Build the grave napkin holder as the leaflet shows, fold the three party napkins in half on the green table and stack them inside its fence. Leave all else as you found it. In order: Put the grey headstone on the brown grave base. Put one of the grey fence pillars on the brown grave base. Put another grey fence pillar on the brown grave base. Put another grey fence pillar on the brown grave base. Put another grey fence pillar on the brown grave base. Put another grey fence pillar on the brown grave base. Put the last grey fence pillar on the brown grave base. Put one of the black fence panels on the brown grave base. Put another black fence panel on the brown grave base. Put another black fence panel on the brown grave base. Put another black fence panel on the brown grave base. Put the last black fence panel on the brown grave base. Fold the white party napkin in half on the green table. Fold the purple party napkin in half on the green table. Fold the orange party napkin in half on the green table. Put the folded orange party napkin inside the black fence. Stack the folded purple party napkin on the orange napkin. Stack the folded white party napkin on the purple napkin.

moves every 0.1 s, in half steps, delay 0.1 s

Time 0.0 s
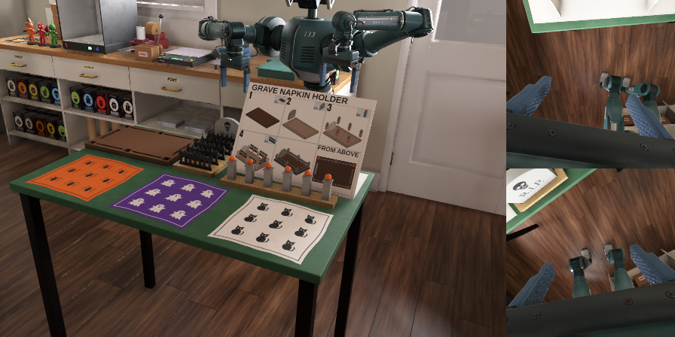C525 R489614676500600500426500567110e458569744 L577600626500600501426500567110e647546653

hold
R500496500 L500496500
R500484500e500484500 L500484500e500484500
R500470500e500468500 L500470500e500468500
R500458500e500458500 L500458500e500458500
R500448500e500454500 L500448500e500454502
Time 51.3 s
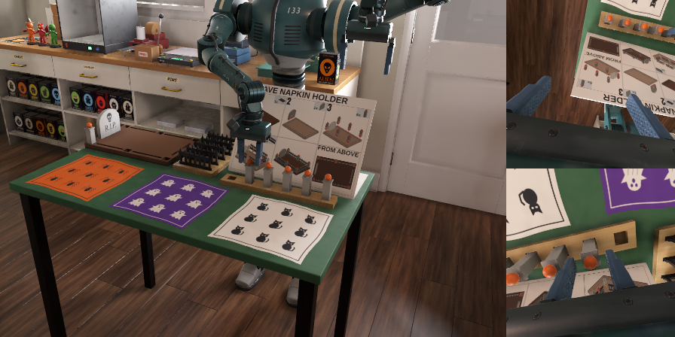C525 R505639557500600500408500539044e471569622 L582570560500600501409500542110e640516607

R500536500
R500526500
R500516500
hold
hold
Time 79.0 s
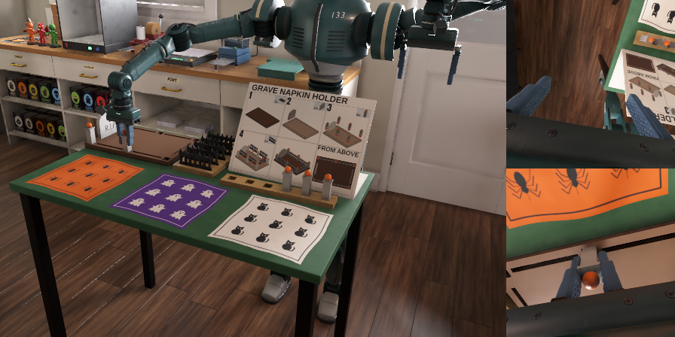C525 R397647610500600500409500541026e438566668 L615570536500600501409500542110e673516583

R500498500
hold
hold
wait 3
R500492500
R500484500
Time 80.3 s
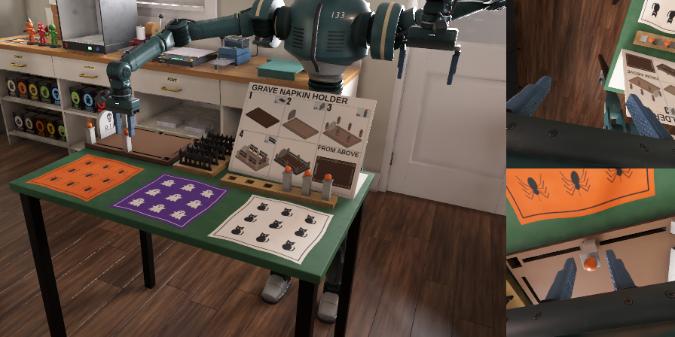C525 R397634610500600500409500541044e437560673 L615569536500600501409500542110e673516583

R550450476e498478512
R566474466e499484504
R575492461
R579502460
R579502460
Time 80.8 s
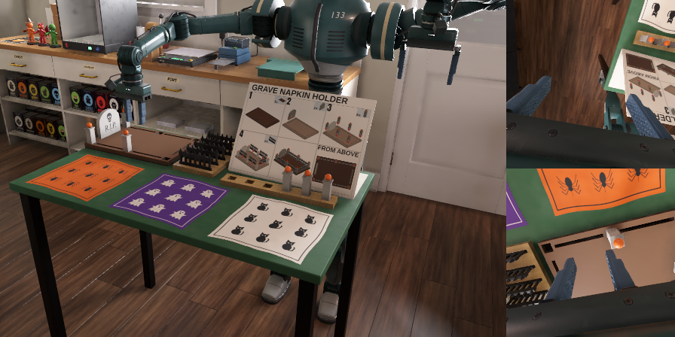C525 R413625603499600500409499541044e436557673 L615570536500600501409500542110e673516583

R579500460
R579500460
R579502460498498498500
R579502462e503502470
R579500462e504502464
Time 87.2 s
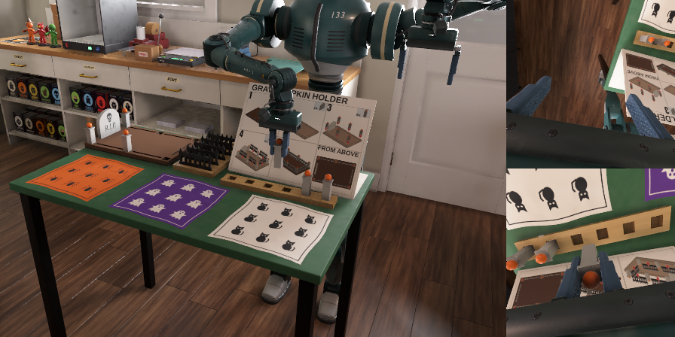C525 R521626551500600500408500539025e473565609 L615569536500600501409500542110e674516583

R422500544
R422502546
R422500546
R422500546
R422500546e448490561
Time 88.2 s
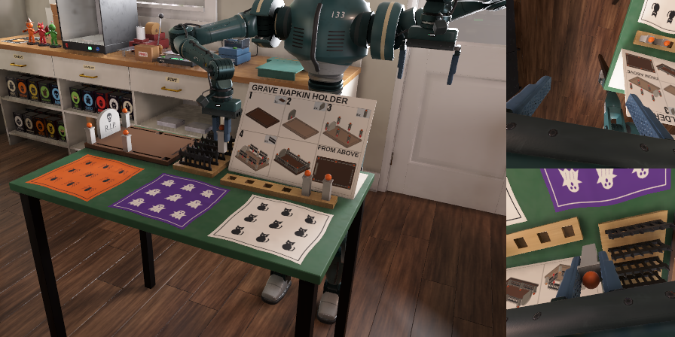C525 R478626575500600499408500540025e444563642 L615569536500600501409500542110e674516583

R427500551
R430500558
R439500565
R446500572502502500500
R450500575
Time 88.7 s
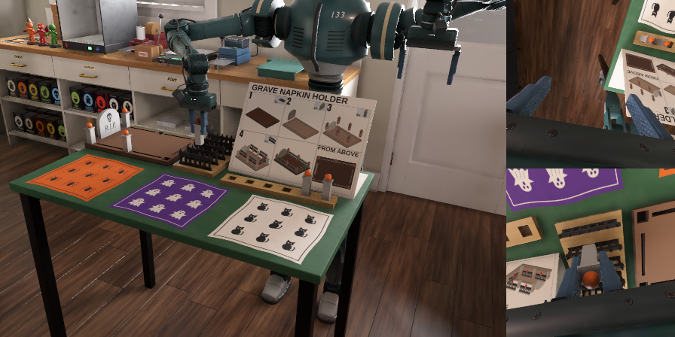C525 R460627591500600500408500540025e437560663 L615570536500600501409500542110e674516583

R452500575
R452500575
R452500575
R450500575
R450500575
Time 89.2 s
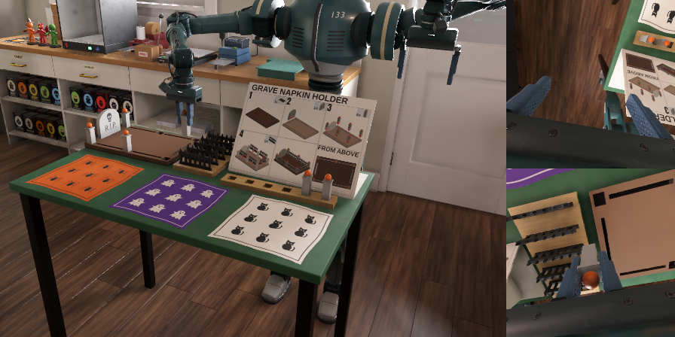C525 R447627612500600500409500540025e437557685 L615570536500600501409500542110e674516583

R451500577
R451500577
R450500575
R450500575
R450498575500502500500
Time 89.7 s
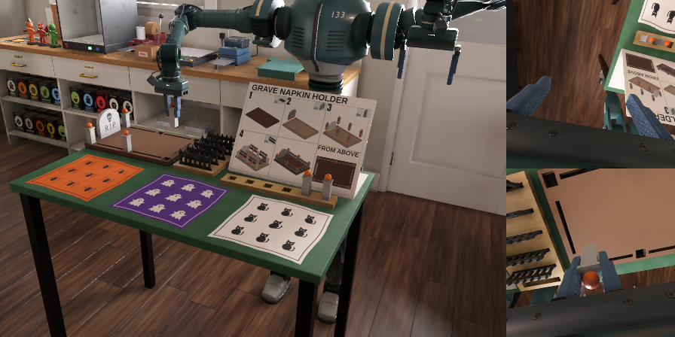C525 R433627632500600500408500540025e442551704 L615570536500600501409500542110e674516583

R452500575
R451500577e526488551
R452504575e526494543
R460526561
R470552546
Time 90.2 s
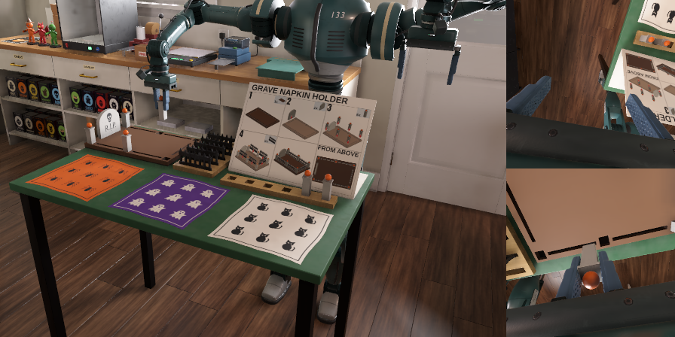C525 R420629651500600500409500541025e449548716 L615569536500600501409500542110e673516583

R484560526
R494554509
R500538502
R500522500
R500510498
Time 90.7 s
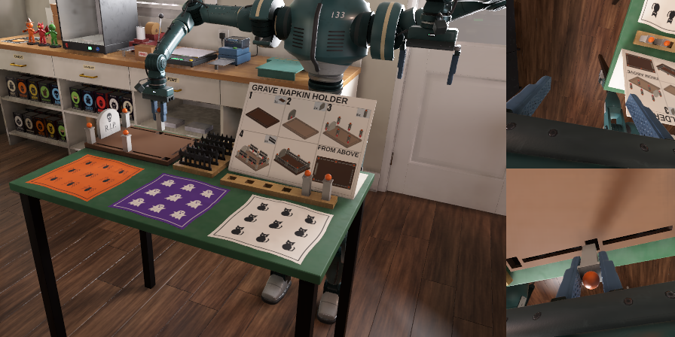C525 R418641655500600500409500541025e447548713 L615569536500600501409500542110e674516583

hold
hold
hold
R496502501
R491504503
R494506501
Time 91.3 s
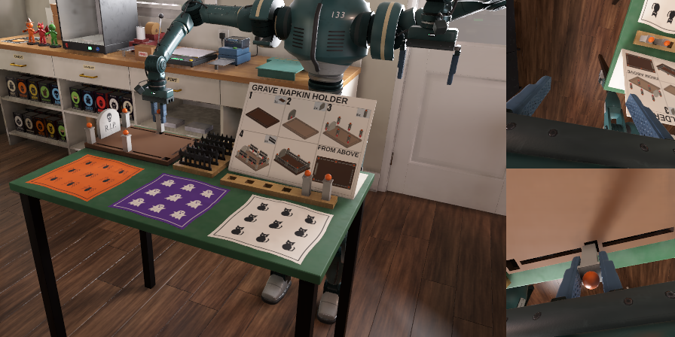C525 R417642655500600500409500541025e447549713 L615570536500600501409500542110e674516583

R496506501
R498506502
R500506502
R500508500
R500508500
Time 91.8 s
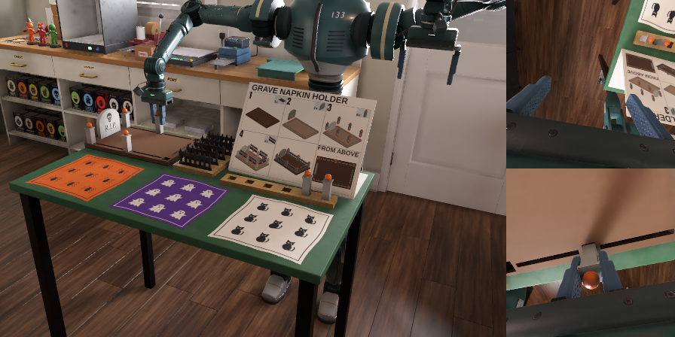C525 R417644655500600500409500541025e446549711 L615569536500600501409500542110e673516583

R500510500
R500510500
R500510500
R500510500
R500510500
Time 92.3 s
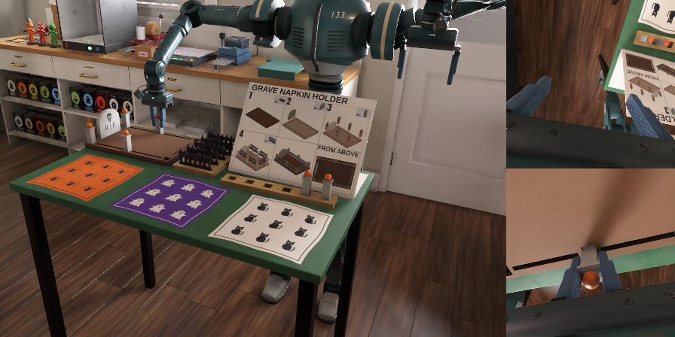C525 R417647655500600500409500541025e446550710 L615570536500600501409500542110e674516583

R500508500
hold
hold
hold
R500504500500500500519
R500500500
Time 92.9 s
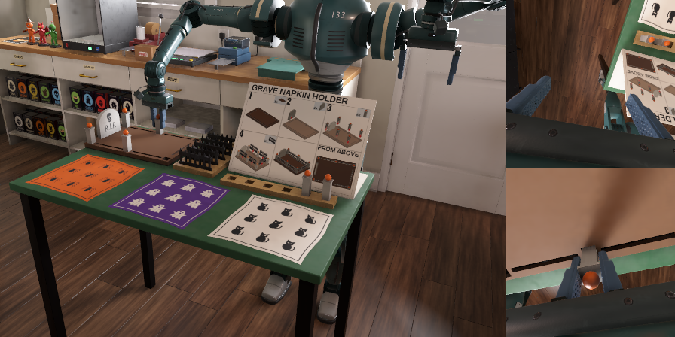C525 R417647655500600500409500541026e445550710 L615570536500600501409500542110e674516583

hold
hold
hold
hold
hold
R500492500
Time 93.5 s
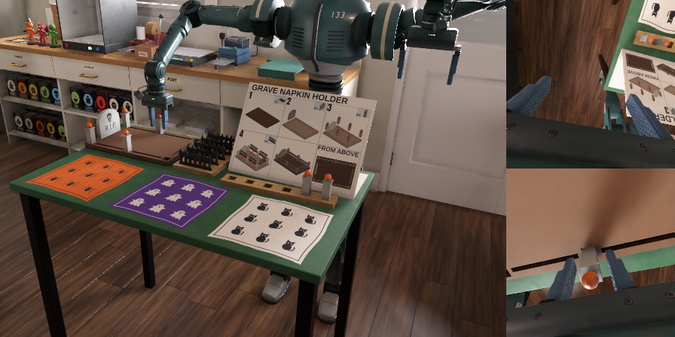C525 R417647655500600500409500541044e445550710 L615569536500600501409500542110e673516583

R500482500
R500468500
R500452500
R500434498500500498500
R503422492
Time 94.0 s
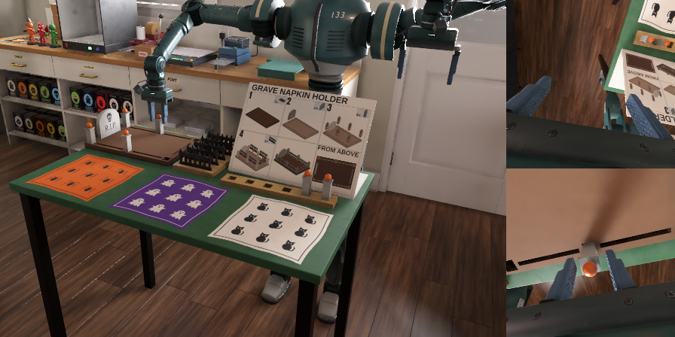C525 R417639655500600500409500541044e448547714 L615569536500600501409500542110e673516583

R516430474
R530450454
R538474437
R544492428
R548500425
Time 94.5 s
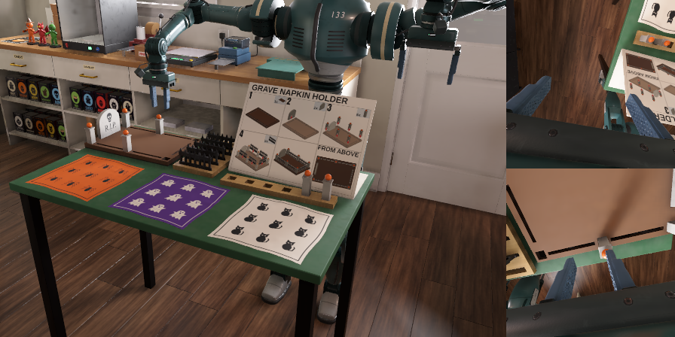C525 R424625644500600500409500541044e446548711 L615570536500600501409500542110e673516583

R550502425
R548502427
R546502426
R548500425500498500500
R548500427e478514434
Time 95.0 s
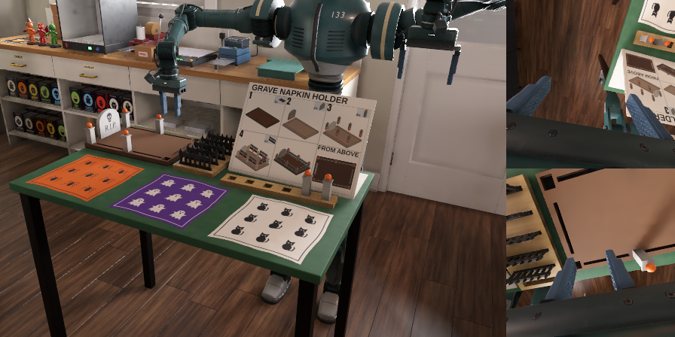C525 R437625624500600500409500541044e439554696 L615569536500600501409500542110e673516583

R548500427
R548500427
R548500427
R548500425
R546500424
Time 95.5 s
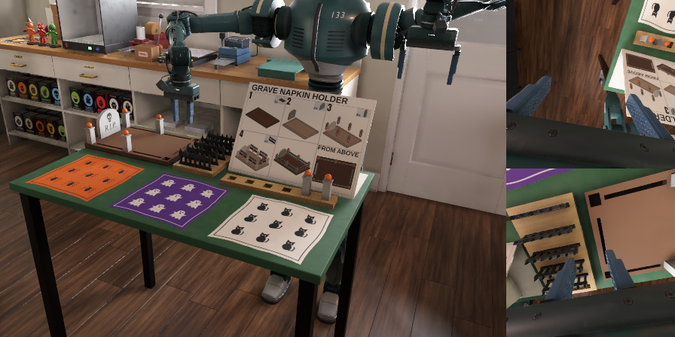C525 R449625607500600501409500540044e437557679 L615569536500600501409500542110e673516583

R548500425
R550500429
R553500433e512506423
R562500439e516502424
R569500446
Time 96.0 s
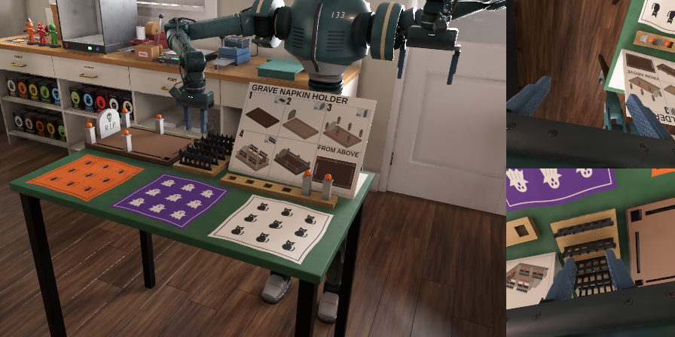C525 R464625586500600501409500541044e439560653 L615569536500600501409500542110e673516583

R574500453498498500500
R576500455
R576500455
R576500457
R576500457
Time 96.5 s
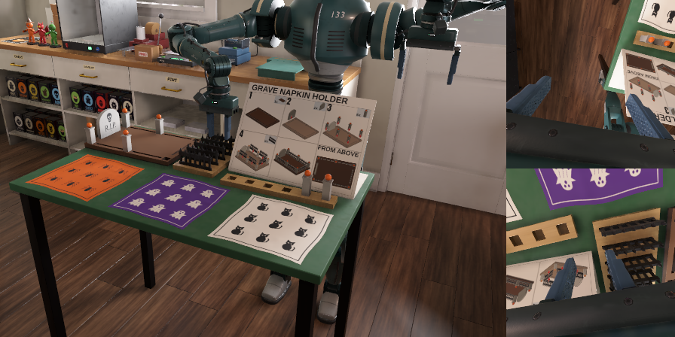C525 R485625573500600500408500540044e447563636 L615570536500600501409500542110e673516583

R576500457e543504434
R576500457e544496436
R576498455e550500437
R578498456
R578500458
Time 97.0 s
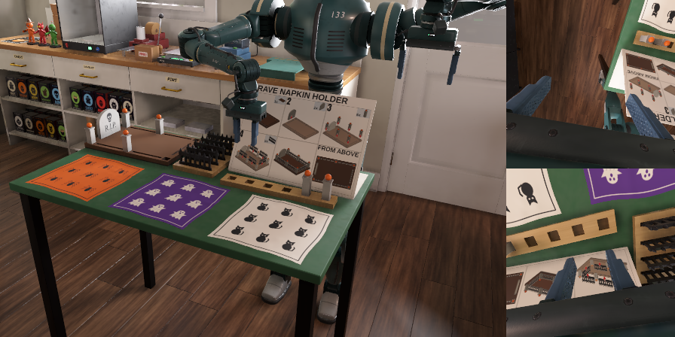C525 R505625561500600500408500540044e460564619 L615570536500600501409500542110e673516583

R576500457
R576500455
R576500455
R578500456e574496455
R576500457
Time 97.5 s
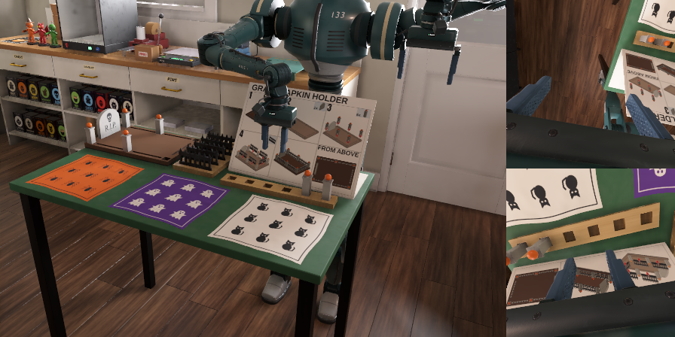C525 R526625550501600501408500540044e479565605 L615569536500600501409500542110e673516583

R576500457
R573508459498498500500
R567518462
R542534476
R516544490
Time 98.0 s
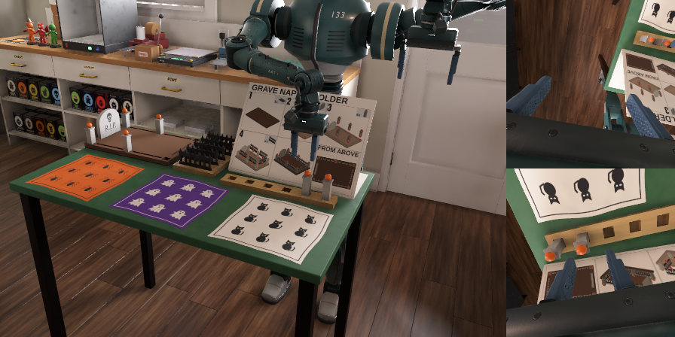C525 R546627539501600500408501539044e500567598 L615570536500600501409500542110e673516583

R500538498
R500524500
R500512500
hold
hold
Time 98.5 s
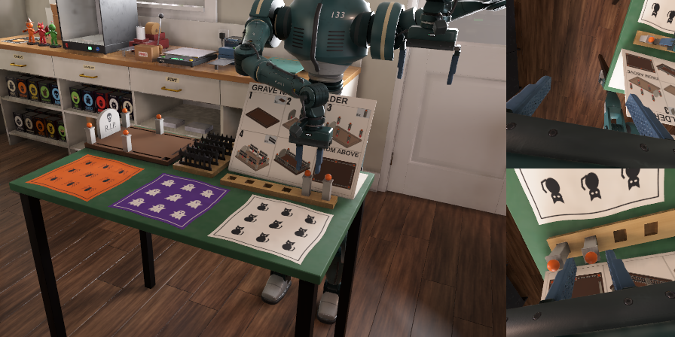C525 R546635539501600500408501539044e501570599 L615570536500600501409500542110e673516583

hold
R500506500
R500514500
R500526500502500502500
R500536500
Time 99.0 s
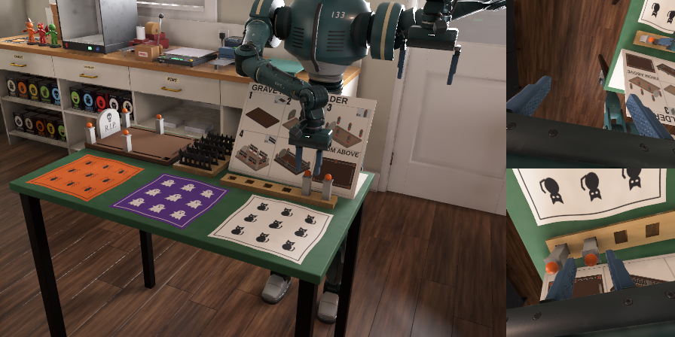C525 R546638539500600500408500539044e503572599 L615569536500600501409500542110e674516583

R500542500e516514502
R500542500e514512502
R500530500
R500520500
hold
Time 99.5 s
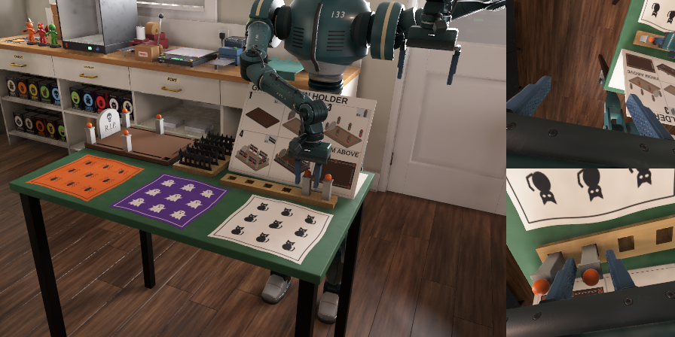C525 R546647539500600501408500539044e506575600 L615570536500600501409500542110e674516583

hold
hold
R500500500500500500460
R500500500500500500460
R500500500500500500460
R500500500500500500465
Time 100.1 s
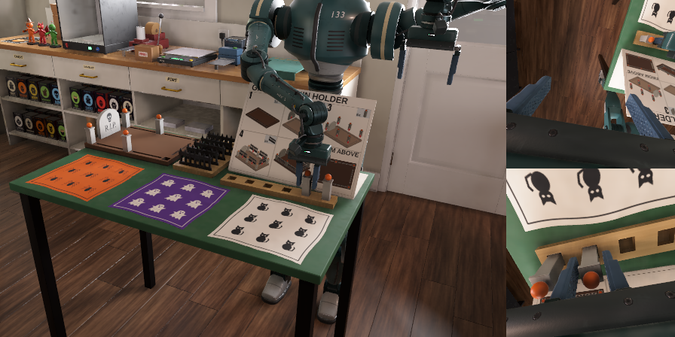C525 R546647539500600500408500539026e506575600 L615570536500600501409500542110e674516583

hold
hold
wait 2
R500492500
R500482500
R500466500
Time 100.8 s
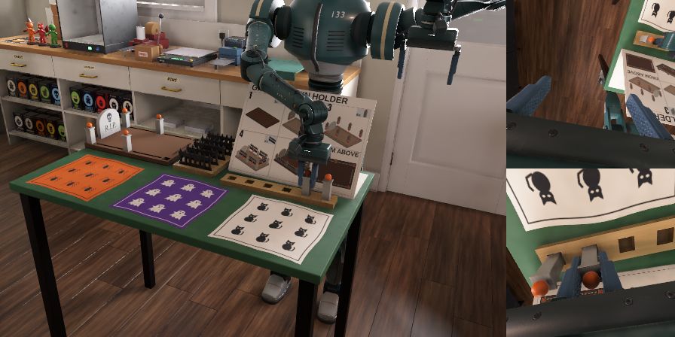C525 R546645539500600500408500539025e505574600 L615570536500600501409500542110e674516583

R500450500
R496430501
R489420504
R465436519
R438462531500502500500e416480519
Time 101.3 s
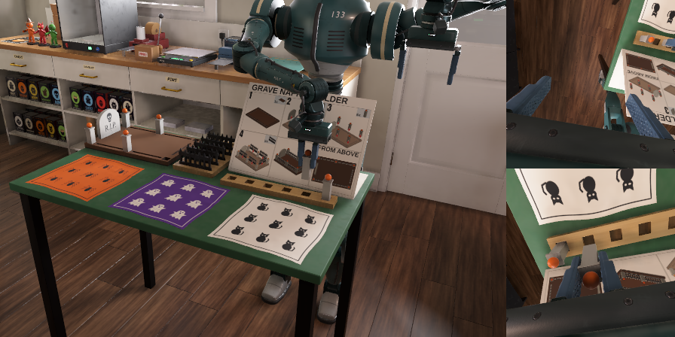C525 R543628541500600500408500539025e496567599 L615570536500600501409500542110e674516583

R423484538e406488530
R418496542e411498537
R418500542e419500540
R418500542e424500543
R418500542e428498547
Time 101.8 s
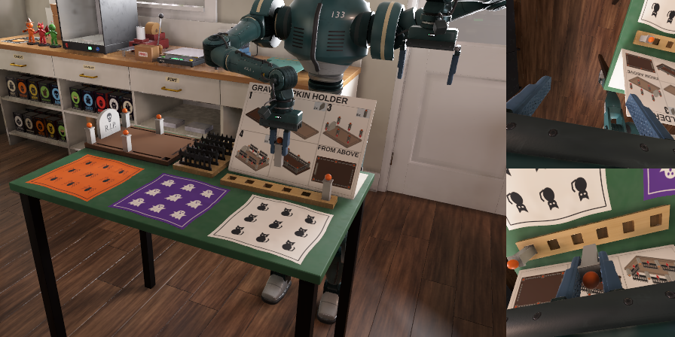C525 R521626551500600499408500540025e473566609 L615570536500600501409500542110e674516583

R418502542e431494550
R418500542
R418500542
R419500540
R419500540
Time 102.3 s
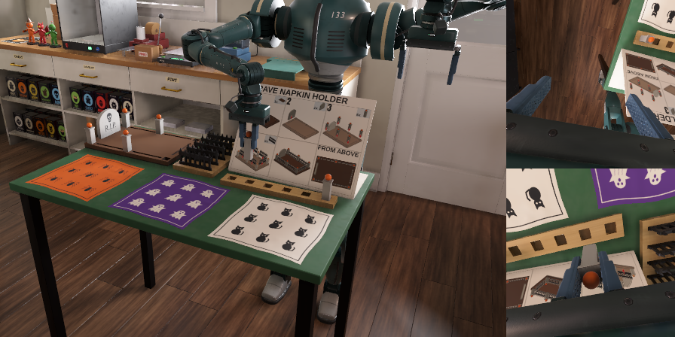C525 R499626562500600499408500540025e456565623 L615569536500600501409500542110e674516583

R418500542
R418500542
R418500542500502500500e462490563
R418500542e466486561
R418500542e470486562
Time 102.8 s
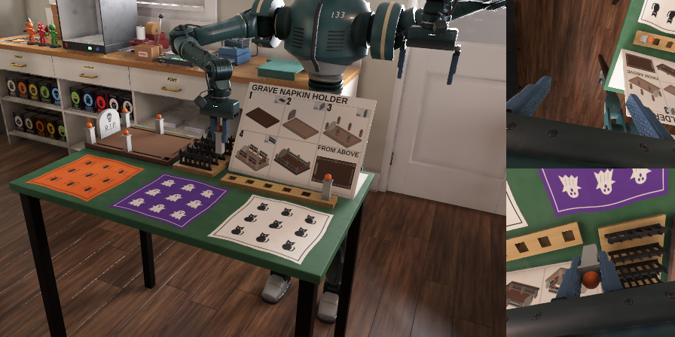C525 R477626573500600499409500541025e444563641 L615569536500600501409500542110e674516583

R421500540502500500500
R419500540
R418500542
R418498542
R418500542
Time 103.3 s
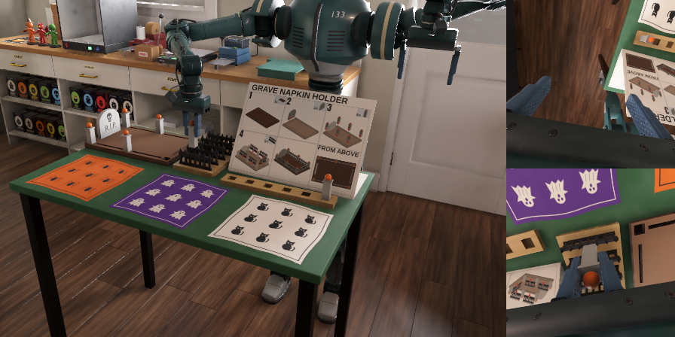C525 R455626584500600500409500540025e438560657 L615570536500600501409500542110e674516583

R418500542500502500500
R421506540
R432526534
R450550524
R473560516e501512504
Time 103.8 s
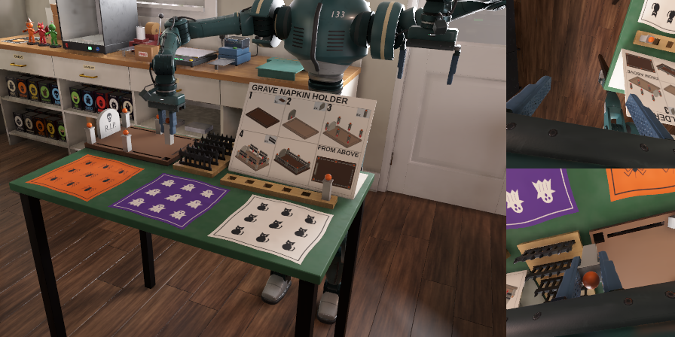C525 R435632593500600500409500541025e437561667 L615569536500600501409500542110e674516583

R493554505e501508492
R500538498e502506490
R500522498e502510498
R500510502e502508502
Re500502500
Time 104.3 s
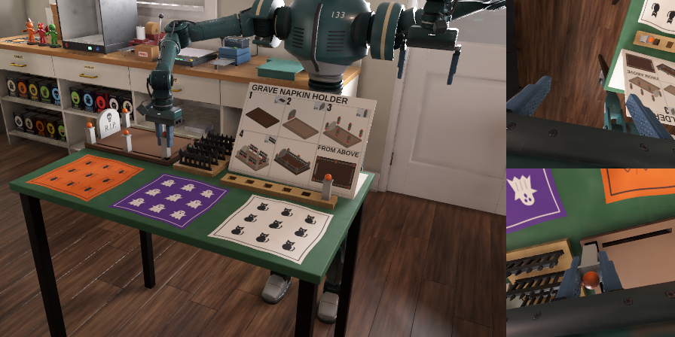C525 R434641594500600500409500541025e437564666 L615569536500600501409500542110e674516583

hold
hold
R500504500
R498506502
R498508502
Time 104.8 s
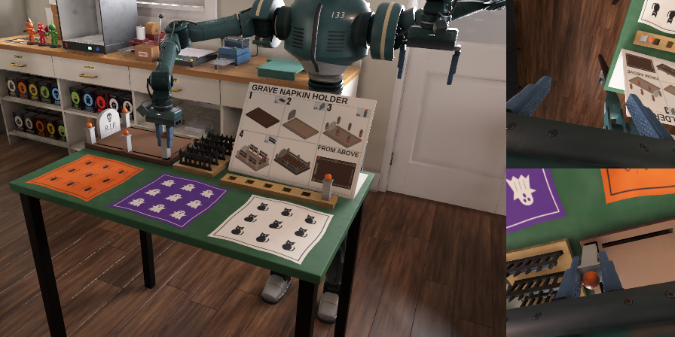C525 R434642594500600500409500541025e437564666 L615569536500600501409500542110e673516583

R498506502
R498506500
R500506500
R500508500
R500508500
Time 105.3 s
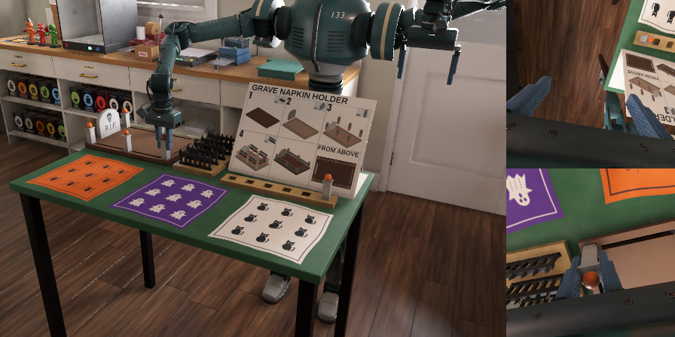C525 R434644594500600500409500541025e438564665 L615569536500600501409500542110e673516583

R500510500
R500510500
R500512500
R500510500
R500508500
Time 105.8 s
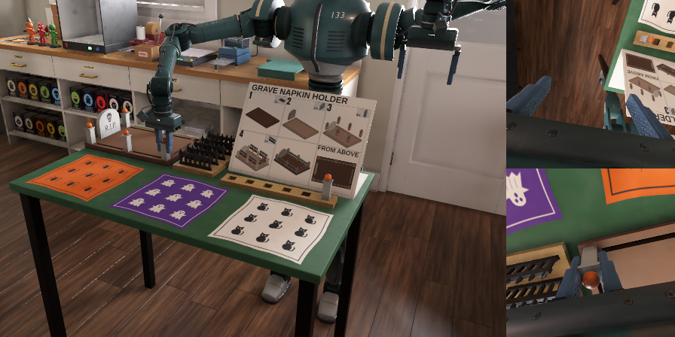C525 R434647594500600500409500541025e438566665 L615570536500600501409500542110e673516583

R500506500
hold
hold
R500504500500500500519
R500502500
hold
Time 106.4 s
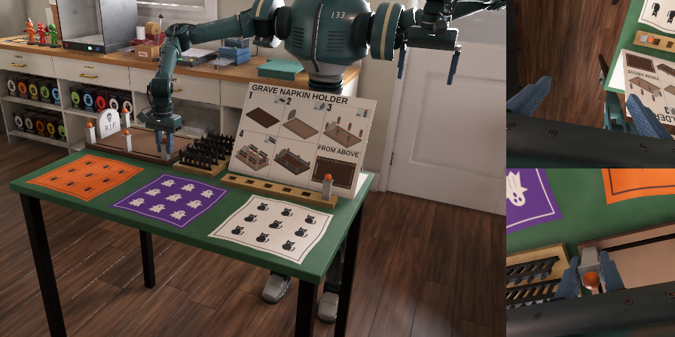C525 R434647594500600500409500541038e438566664 L615570536500600501409500542110e673516583

hold
hold
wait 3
R500492500
R500482500
R500466500
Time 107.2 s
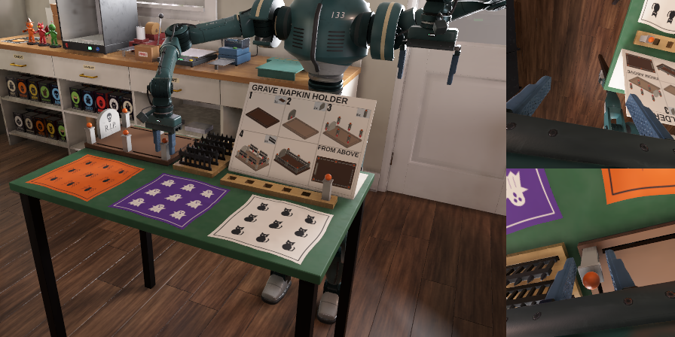C525 R434646594500600500409500541044e438565665 L615569536500600501409500542110e673516583

R502450500
R504430499
R509420493
R534438479500502500500e498478488
R558464465
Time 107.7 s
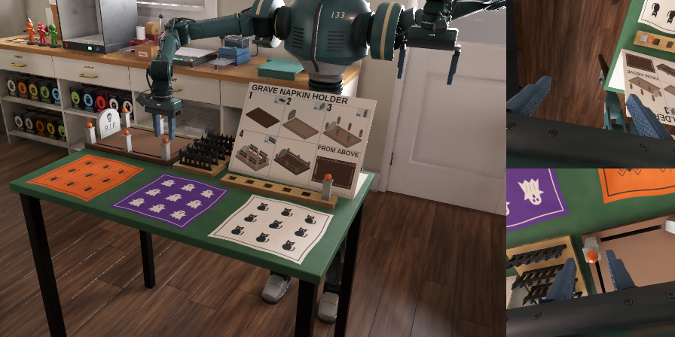C525 R436629593500600499409500542044e437560667 L615569536500600501409500542110e673516583

R574484457502504500500
R578496456
R580500454500504498500
R578502454498504498500
R578502456500504500500e518506440
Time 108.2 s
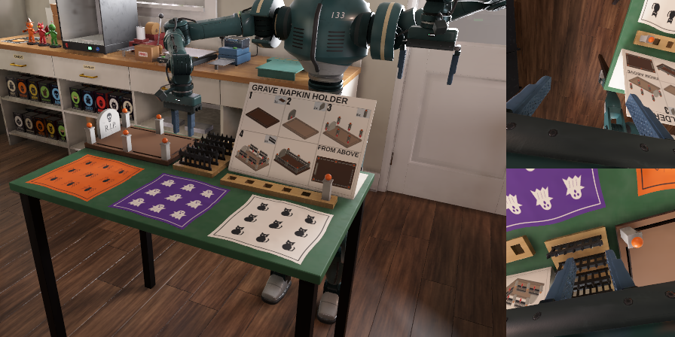C525 R456626582500600500410500545044e439561653 L615569536500600501409500542110e673516583

R578502456500504500500e520502440
R578500454500504500500
R578502454500504500500
R578502456498504500500
R580502456498504500500
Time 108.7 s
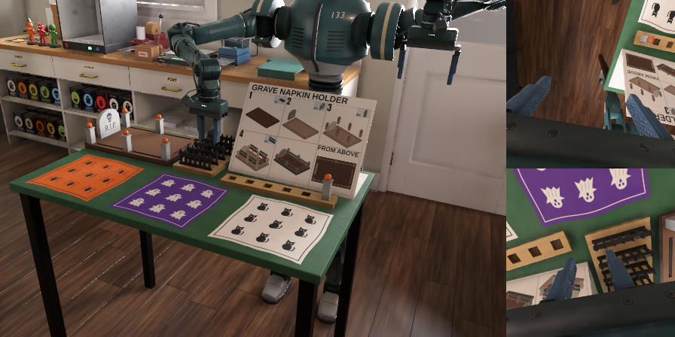C525 R477627570500600500412500548044e447563636 L615570536500600501409500542110e673516583

R578500456500504500500
R578500454500504500500e547502434
R578502454500504500500e548500441
R578500456498504500500e551504443
R578500456498504500500e557506444
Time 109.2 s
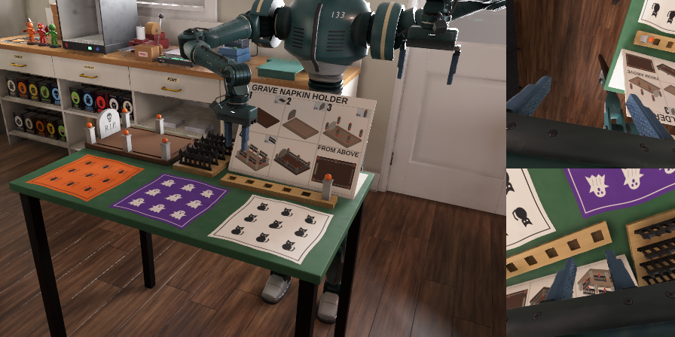C525 R499627558500600500414499551044e460565619 L615569536500600501409500542110e673516583

R578500454500504500500e563504445
R578502454500504500500e567506450
R578502456500504500500e570502452
R578500456498504500500
R576500455498504500500
